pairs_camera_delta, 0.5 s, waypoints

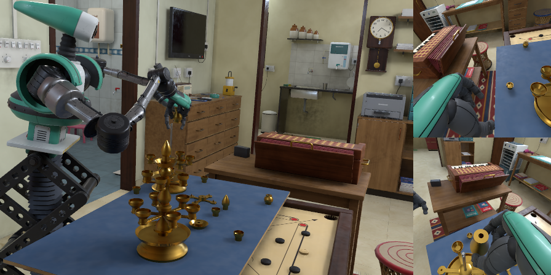R -114 -85 1619, -21 75 63, 94 -2 33, 18, tips 15 25 124, 15 70 125, 6 44 63, -10 42 56, -22 42 51. L -144 -50 1888, -2 98 -17, -100 -4 -7, 28, tips 15 -17 124, 15 -77 125, 6 -43 74, -10 -40 66, -21 -39 59. Base. Camera 581, 6 -98 -20

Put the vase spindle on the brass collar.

R: position x=-24 y=-3 z=+23 rotation rx=+0.1 ry=-0.2 rz=+0.9 grip=-15 thumb thumb_x=+2 thumb_y=+20 thumb_z=-6 index index_x=+3 index_y=-20 index_z=-6 middle middle_x=+0 middle_y=+0 middle_z=+0 ring ring_x=+0 ring_y=+0 ring_z=+0 little little_x=+1 little_y=-1 little_z=+1 | L: position x=+0 y=+0 z=+0 grip=+1 thumb thumb_x=+0 thumb_y=+0 thumb_z=+0 index index_x=+0 index_y=+0 index_z=+0 middle middle_x=+0 middle_y=+0 middle_z=+0 ring ring_x=+0 ring_y=+0 ring_z=+0 little little_x=+0 little_y=+0 little_z=+0 | base forward=+0 left=+0 turn_left=+0.0
